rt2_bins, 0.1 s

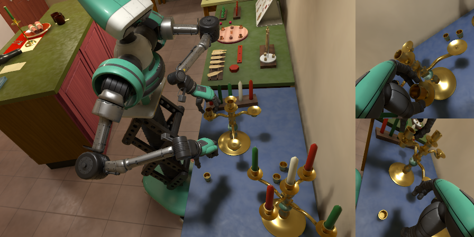R 322 -311 207, 0 0 -100, 49 87 0, 70, tips 15 4 125, 24 89 125, 6 89 125, -10 40 66, -21 39 59. L 316 -88 250, -1 3 -100, -99 -17 0, 36, tips 16 -21 125, 24 -72 126, 6 -72 126, -10 -40 66, -21 -39 60. Base. Camera 503 -861 1022, -29 65 -70, 96 20 -22

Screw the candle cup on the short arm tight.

0 128 128 128 128 128 128 70 128 128 128 128 128 128 128 128 128 128 128 128 128 128 128 128 128 128 126 128 124 166 127 126 128 128 131 128 128 130 128 128 128 128 128 128 128 128 128 128
